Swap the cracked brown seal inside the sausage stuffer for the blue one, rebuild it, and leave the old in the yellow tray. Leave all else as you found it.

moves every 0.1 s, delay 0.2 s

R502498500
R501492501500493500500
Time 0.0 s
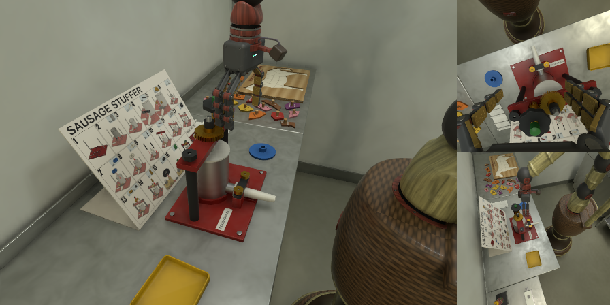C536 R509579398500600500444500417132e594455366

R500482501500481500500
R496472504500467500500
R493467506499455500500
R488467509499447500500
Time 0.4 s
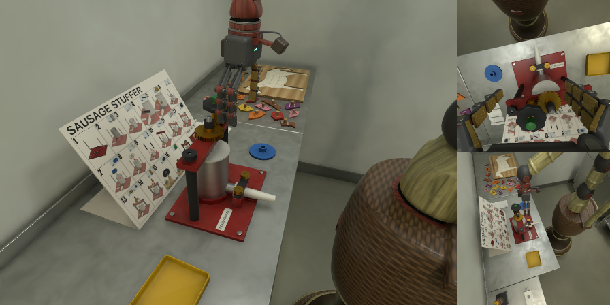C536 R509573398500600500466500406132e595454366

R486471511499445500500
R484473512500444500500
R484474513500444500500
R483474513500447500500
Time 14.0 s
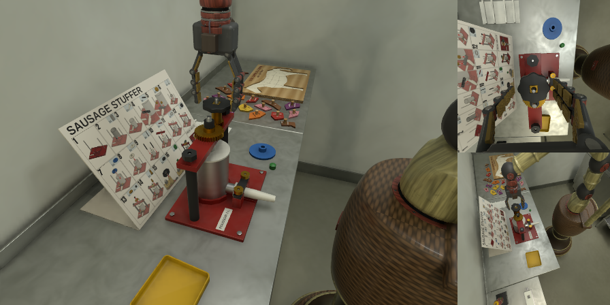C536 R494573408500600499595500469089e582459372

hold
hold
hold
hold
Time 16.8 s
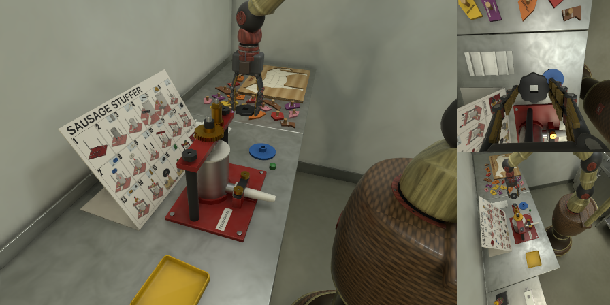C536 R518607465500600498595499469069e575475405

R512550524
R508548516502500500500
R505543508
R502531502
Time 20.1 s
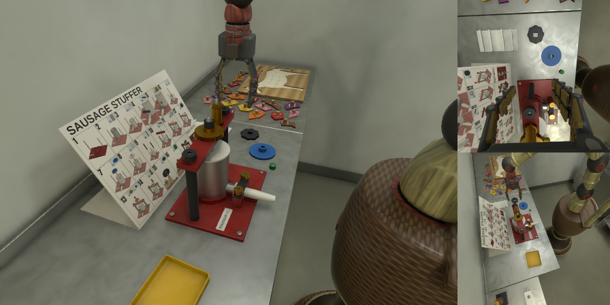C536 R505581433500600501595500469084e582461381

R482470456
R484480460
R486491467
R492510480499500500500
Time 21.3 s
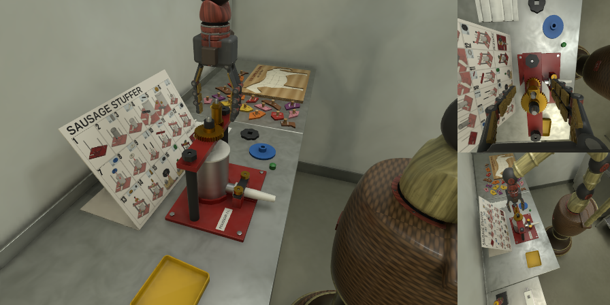C536 R494580408500600500595500469084e580461373

R501499501500500500460
R502499501500500500460
R502498500500500500460
hold
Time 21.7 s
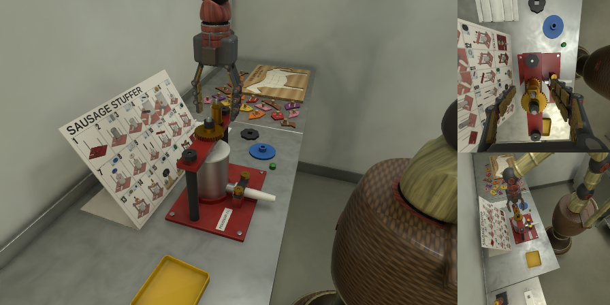C536 R494580408500600500595500469084e580461373

hold
R501498500500500500460
R501499501500500500460
R502499501500500500460
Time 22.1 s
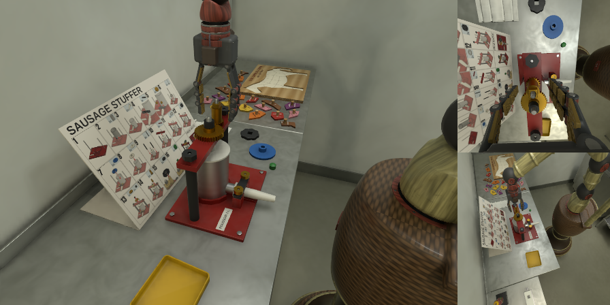C536 R494580408500600500595500469065e580461373

R502499500500500500465
R502498500
hold
hold
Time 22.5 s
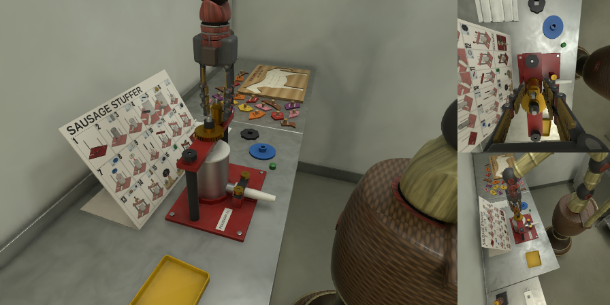C536 R494580408501600500595499469042e580461373

hold
hold
hold
hold
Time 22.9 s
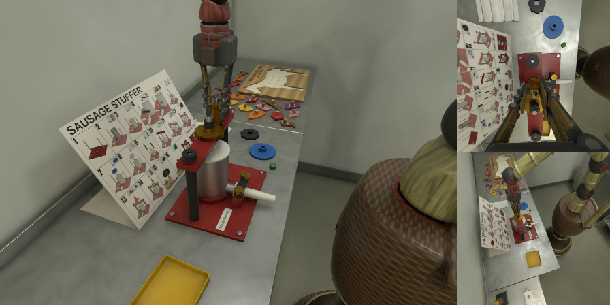C536 R494580408500600500595500469026e580461373

hold
R502491500
R501480500
R501465500
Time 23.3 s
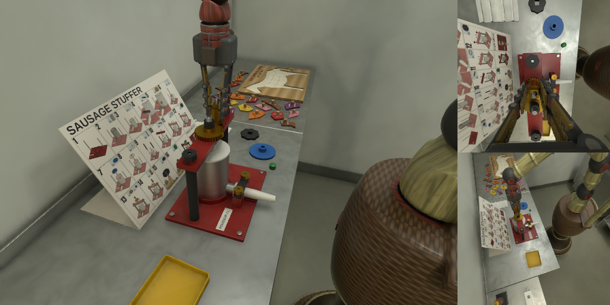C536 R494580408500600500595500469026e580461373

R501457500
R501452501
R502451502
R507460505
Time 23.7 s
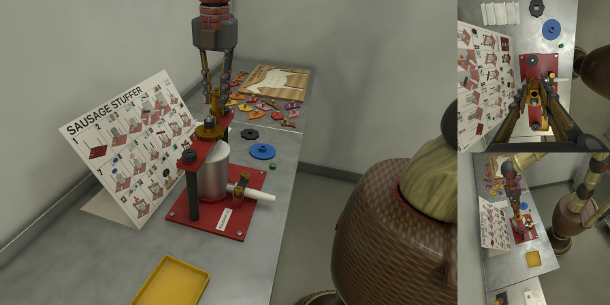C536 R494569408500600500595500469026e583458371

R513473510
R522494515
R528513520
R532529522
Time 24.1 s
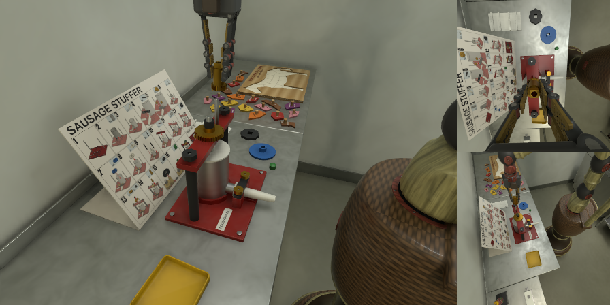C536 R497553410500600500595500469026e590455370

R532536522
R531539520
R529541519
R528543518
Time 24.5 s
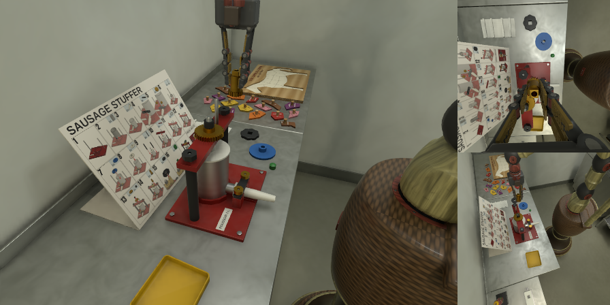C536 R507564418500600500595500469026e593456372

R526544518
R523547515
R518549511
R513552507
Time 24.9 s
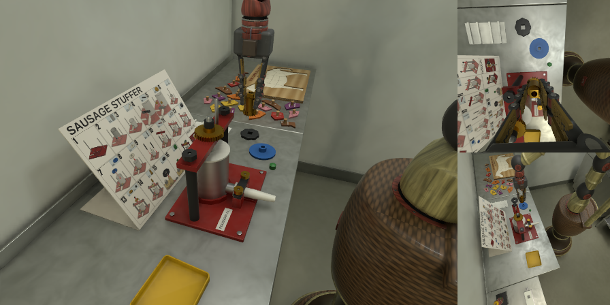C536 R519584427501600500595499469026e591459377

R509552505
R506553503500500501500
R504553502
R503549500
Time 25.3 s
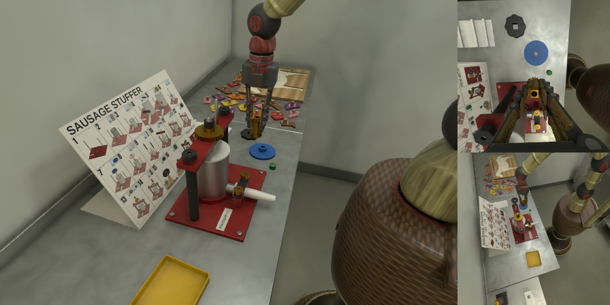C536 R523603430501600500595499469026e585464383

R502542500
R501531500
R501520499
R501509499
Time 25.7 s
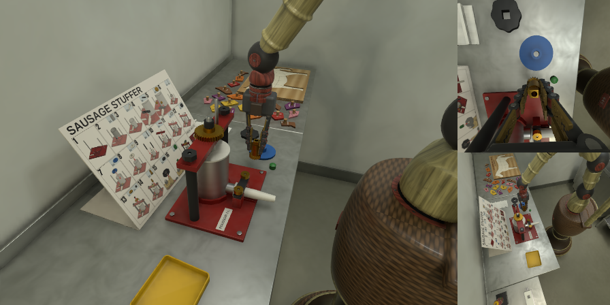C536 R524626430500600499595499469026e574474393

hold
hold
R501500500500500500518
hold
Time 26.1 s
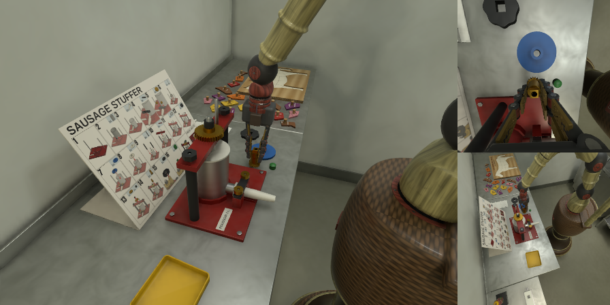C536 R524630430500600500595500469026e573476393

hold
hold
hold
hold
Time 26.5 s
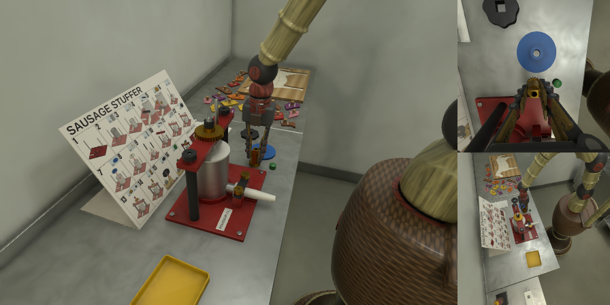C536 R524630430500600500595500469029e572476394

hold
hold
R501495500
R501484500
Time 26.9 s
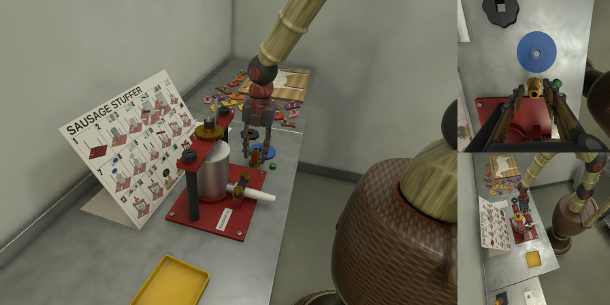C536 R524631430500600500595500469044e572476394

R501471500
R501457500
R501449499
R498442499
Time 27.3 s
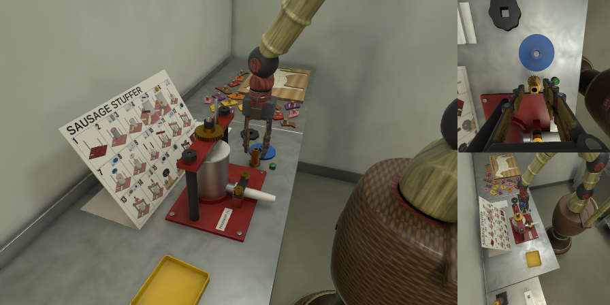C536 R524621430500600500595500469044e578471390

R497441497
R495441495
R493442493
R490442490
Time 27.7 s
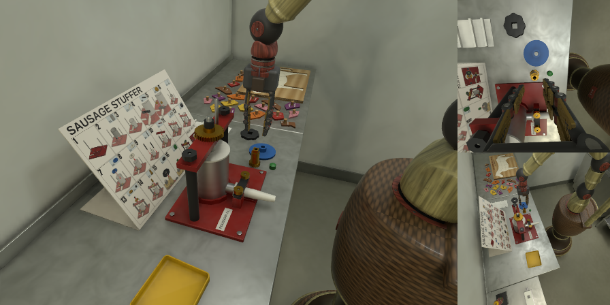C536 R523598429499600500595501469044e588462381

R487443487
R482446482
R478451477
R472458472
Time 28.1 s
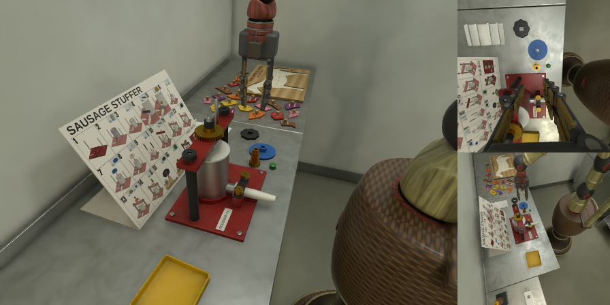C536 R519578425500600500595501469044e594457374

R467466467
R463476463
R462486461
R463501461
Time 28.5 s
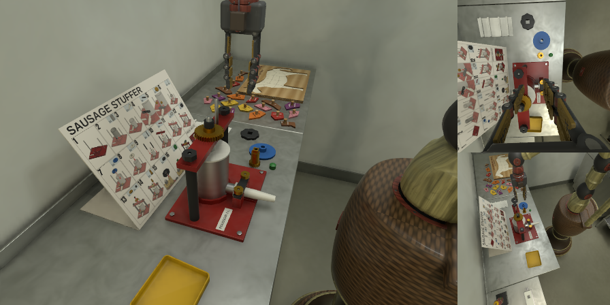C536 R505561411500600500595500469044e593455369

R467515465
R477533475
R487543485
R496541494
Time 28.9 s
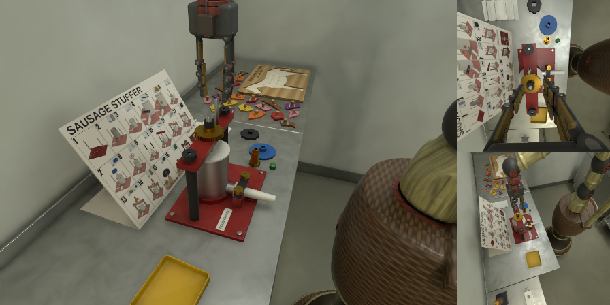C536 R491567397501600500595500469044e584458368

R500529499
R502515500
hold
hold
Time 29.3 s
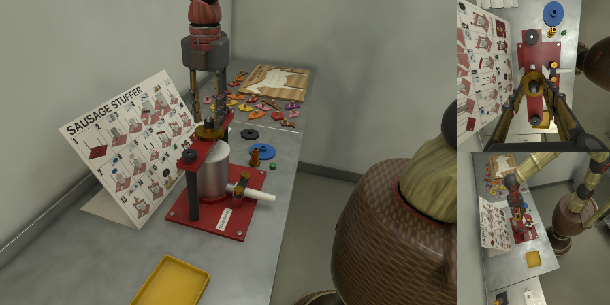C536 R489579395500600500595499469044e579461369

hold
hold
R501499501500500500470
hold
hold
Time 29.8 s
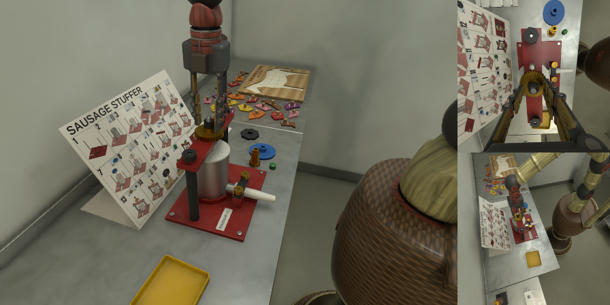C536 R489580395500600500595500469044e578461369

R502498500
hold
hold
hold
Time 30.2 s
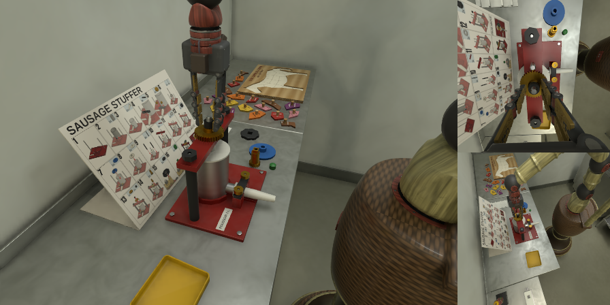C536 R489580395500600500595500469028e578461369

hold
hold
hold
R502496500
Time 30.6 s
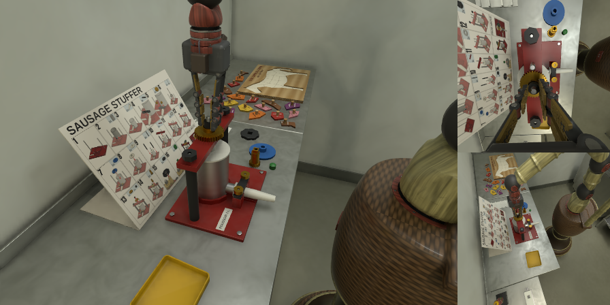C536 R489580395500600500595500469024e578461369

R502485500
R502474499
R504470496
R509475489
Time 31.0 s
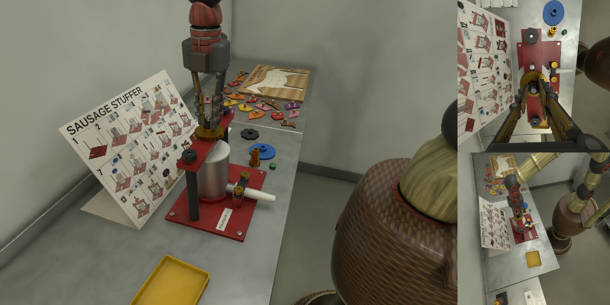C536 R489577395500600500595500469023e581460368

R516489477
R523504466
R526519461
R525529463500500500500
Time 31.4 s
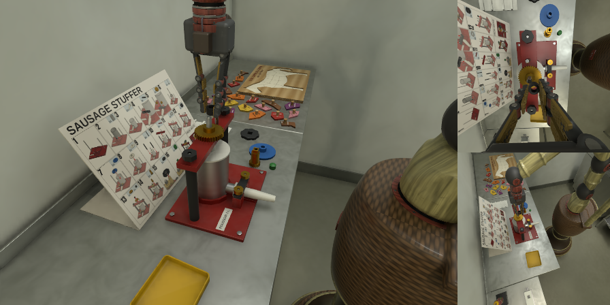C536 R493570389500600500595500469023e588457364

R521539470
R517546478
R512551484
R509553489
